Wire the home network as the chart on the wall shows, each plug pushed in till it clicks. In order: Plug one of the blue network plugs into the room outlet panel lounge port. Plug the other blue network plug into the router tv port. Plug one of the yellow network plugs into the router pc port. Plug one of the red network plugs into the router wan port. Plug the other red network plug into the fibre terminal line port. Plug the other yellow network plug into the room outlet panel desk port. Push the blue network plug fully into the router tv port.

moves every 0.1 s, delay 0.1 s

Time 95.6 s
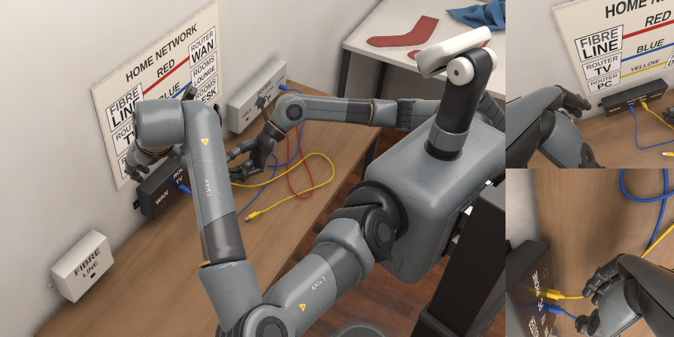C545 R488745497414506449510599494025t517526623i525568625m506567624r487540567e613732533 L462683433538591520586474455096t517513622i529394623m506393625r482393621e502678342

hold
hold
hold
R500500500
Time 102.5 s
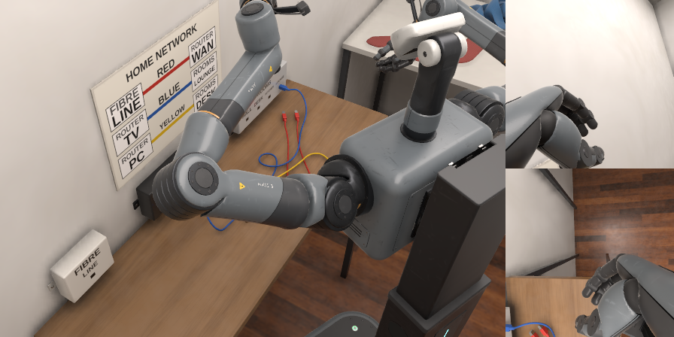C545 R599726589413547482541587528025t517526623i525568625m506567624r487540567e685697521 L511639526525561575534567434025t516474624i525432625m506433624r487460567e477653392

L496491495504501507500
L495489494506502509500
L495487493507503512500
L494485491508503515500
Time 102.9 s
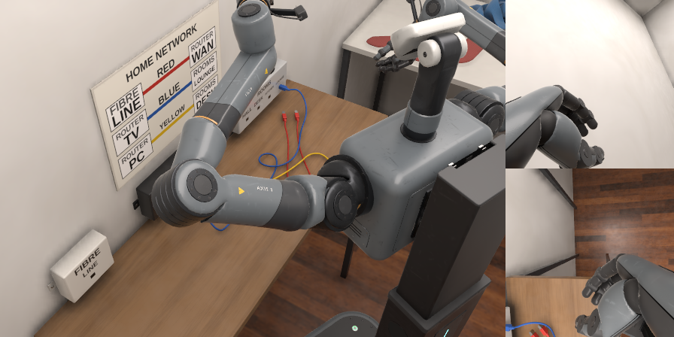C545 R599726589413547482541587528025t517526623i525568625m506567624r487540567e685697521 L509635524520557579522576439025t516474624i525432625m506433624r487460567e476655389

L493484489509503517500
L493484487510503519500
L494485486511504521500
L494486485511504523500
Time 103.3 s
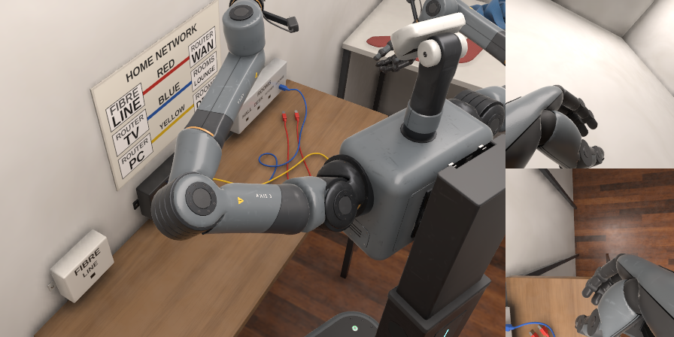C545 R599726589413547482541587528025t517526623i525568625m506567624r487540567e685697521 L505627519508549587496587451025t516474624i525432625m506433624r487460567e476659385

L495488484511504525500e497515491
L496490483512505526500e494519494
L499491482514506531500
L500497484513506533500
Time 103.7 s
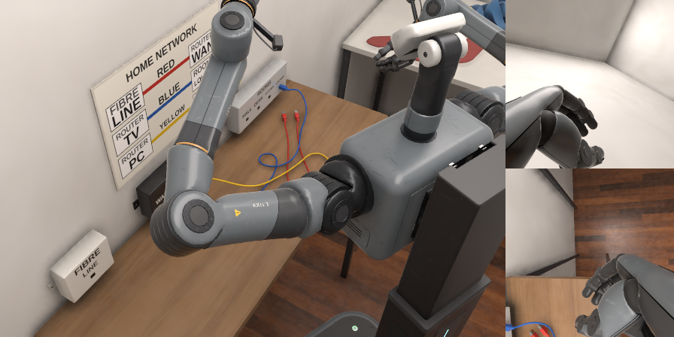C545 R599726589413546482541587528025t517526623i525568625m506567624r487540567e685697521 L503623512497534594459585468025t516474624i525432625m506433624r487460567e474666382

L503503487512506532500
L506507490512506532500e491521506
L510511494512507533500e487524511
L513517497512508534500e488521516
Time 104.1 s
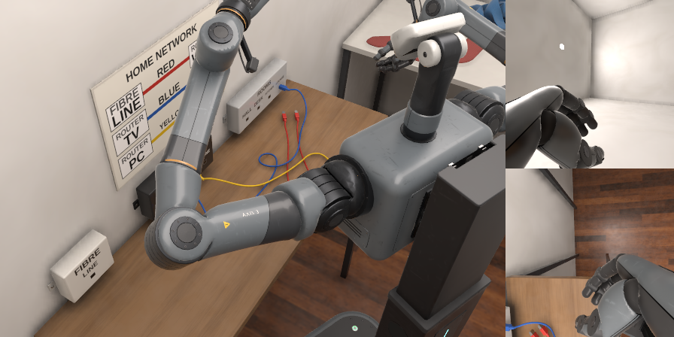C545 R599726589413547482541587528025t517526623i525568625m506567624r487540567e685697521 L506625508495513599420559488025t516474624i525432625m506433624r487460567e470676385

L517522501512510536500e487519519
L522527504511511537500e486517523
L527531506511512537500e487514527
L530536508511514538500e489510531
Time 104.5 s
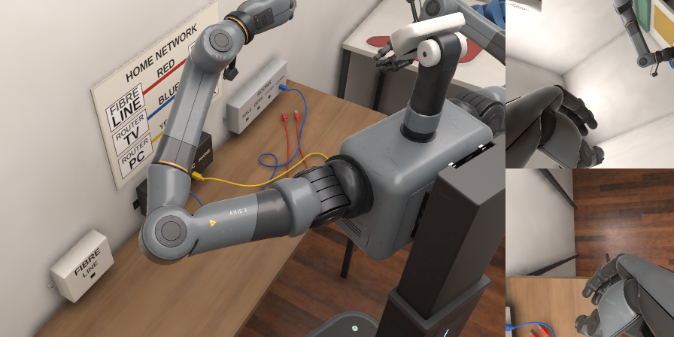C545 R599726589413547482541587528025t517526623i525568625m506567624r487540567e685697521 L516636509509495599401508509025t516474624i525432625m506432624r487460567e464684395

L533539510510516539500e488506535
L536543511510518540500e489502539
L536547510509519541500e492497541
L535551509508520541500e495492541
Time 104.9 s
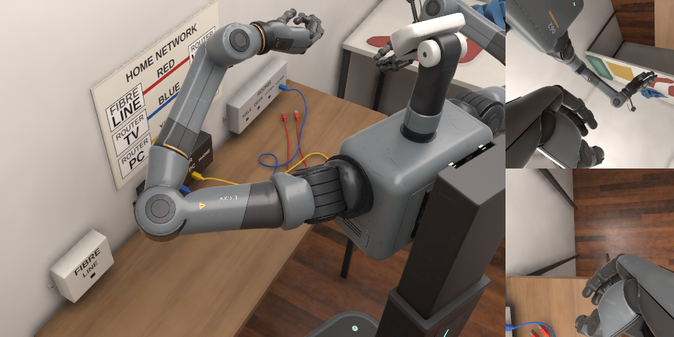C545 R599726589413547482541587528025t517526623i525568625m506567624r487540567e685697521 L532654513539493592420449530025t516474624i525432625m506432624r487460567e460686411

L533552508508522541500e497488541
L529554506507523542500e500483541
L522554505506523542500e503480540
L515552504504523541500e505476537
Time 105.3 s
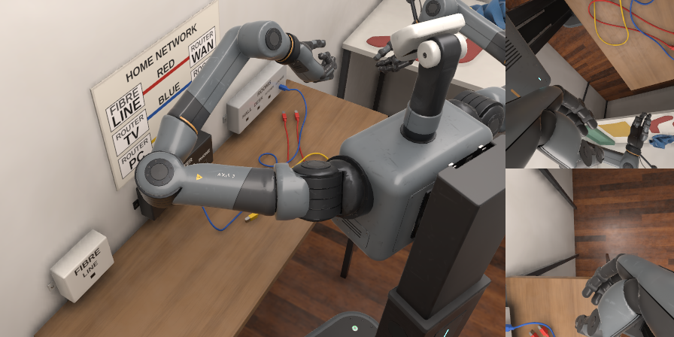C545 R599726589413547482541587528025t517526623i525568625m506567624r487540567e685697521 L545678515566516574478411540025t516474624i525432625m506432624r487460567e460680428

L508551503503522541500e508476536
L500546502502521540500e511474533
L494541502500520539500e513473531
L488536503499518538500e514472527
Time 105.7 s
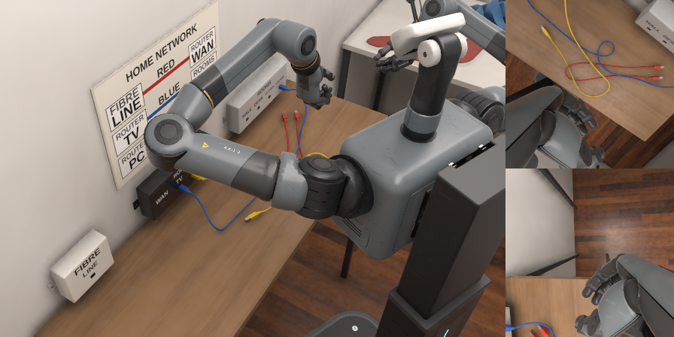C545 R599726589413547482541587528025t517526623i525568625m506567624r487540567e685697521 L546700516566555552544416533025t516474624i525432625m506432624r487460567e464669442

L483530503499516536500e515473523
L479523504498514534500e516474520
L477517504498512532500e517475518
L477511504498510529500e516478515
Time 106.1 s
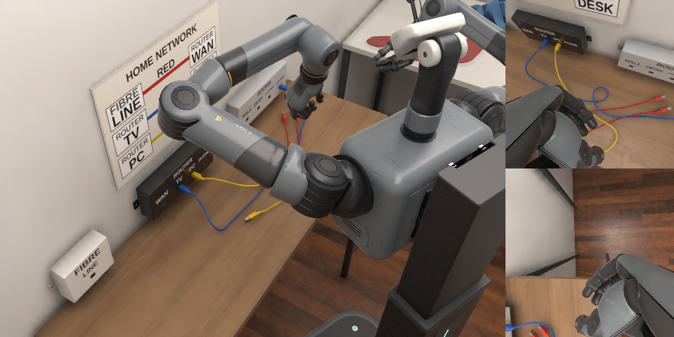C545 R599726589413547482541587528025t517526623i525568625m506567624r487540567e685697521 L536712517540584538585451519025t516474624i525432625m506432624r487460567e471658451

L478506504497509526500e515480512
L479503503497507523500e514482510
L481501502498505520500e513485508
L484499502498504517500e511487506
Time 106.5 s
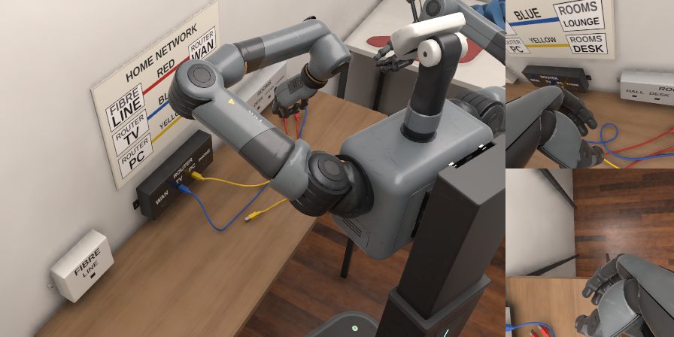C545 R599726589413547482541587528025t517526623i525568625m506567624r487540567e685697521 L526714518512594531598485509025t516474624i525432625m506432624r487460567e476650455

L488498502499503513500e509491505
L492498502499501509500e506493504
L495499501499501505500
L498499500500500502500
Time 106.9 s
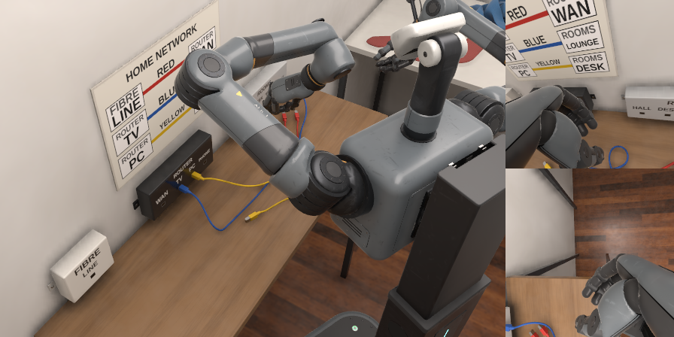C545 R599726589413547482541587528025t517526623i525568625m506567624r487540567e685697521 L521713519499596529600499506025t516474624i525432625m506432624r487460567e479647456

hold
hold
L503508510
L506516522
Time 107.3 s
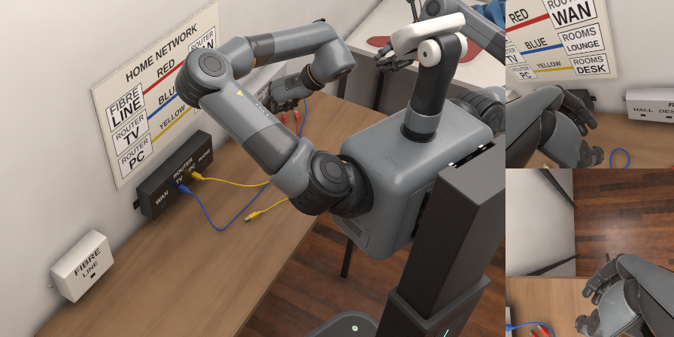C545 R599726589413547482541587529025t517526623i525568625m506567624r487540567e685697521 L521714520498596529600500507025t516474624i525432625m506432624r487460567e480648458

L509523532
L510527537
L511530539
L512530540
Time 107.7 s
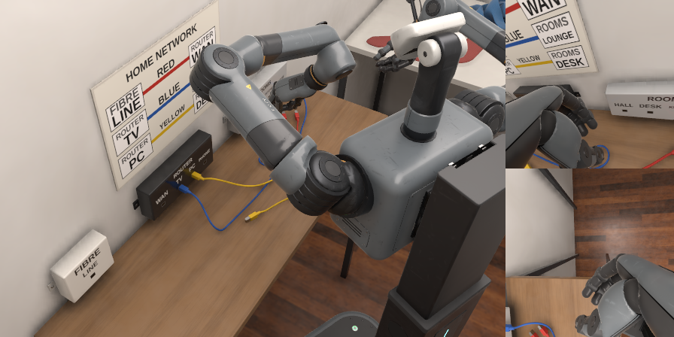C545 R599726589413547482541587528025t517526623i525568625m506567624r487540567e685697521 L525726535498596529600500507025t516474624i525432625m506432624r487460567e487654471

L511531541
L511531541
L512531541
L512530541
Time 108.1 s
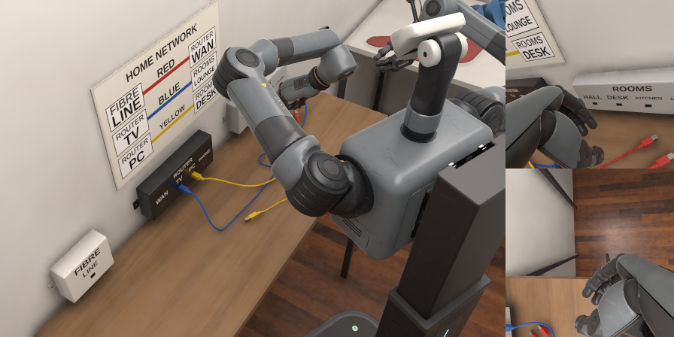C545 R599726589413547482541587528025t517526623i525568625m506567624r487540567e685697521 L530739553498596529600501507025t516474624i525432625m506432624r487460567e498664483

L511528538
L509525533
L506518524
L504511515
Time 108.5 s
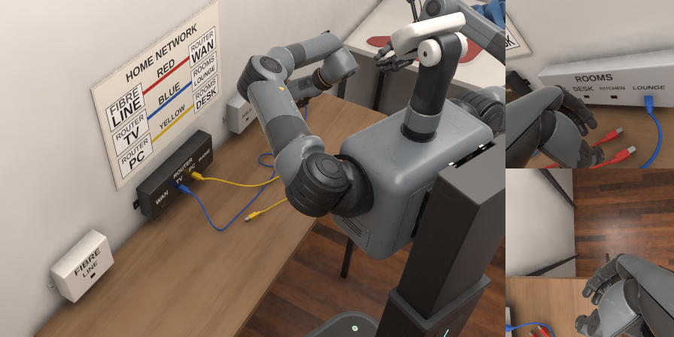C545 R599726589413547482541587528025t517526623i525568625m506567624r487540567e685697521 L534750567498596529600501507025t516474624i525432625m506432624r487460567e509674491

L501505507
hold
hold
hold
